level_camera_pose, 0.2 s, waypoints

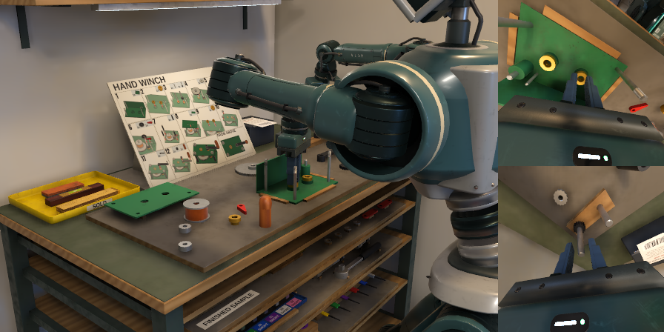R 226 381 1684, -8 97 23, -94 1 -34, 28. L 108 445 1240, -1 100 0, -43 0 -90, 15. Base. Camera 490, 0 32 95, 100 0 0
R556595671492597523406501466028 L527611560499600500457500410015 B500500500

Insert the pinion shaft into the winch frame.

R556597671492597523406501466028 L527612560501600499457500410015
